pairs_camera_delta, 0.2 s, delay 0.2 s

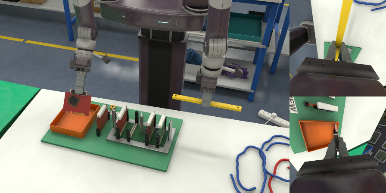R -248 -22 1238, -15 99 7, 5 8 -100, 13. L 220 16 1159, 0 78 63, -29 60 -75, 18. Base. Camera 1678, 0 -78 -62

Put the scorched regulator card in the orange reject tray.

R: position x=-25 y=+43 z=+49 rotation rx=-24.3 ry=+13.3 rz=+6.5 grip=-13 | L: position x=+0 y=+0 z=+0 rotation rx=+0.1 ry=+0.0 rz=+0.0 grip=-18 | base forward=+0 left=+0 turn_left=+0.0
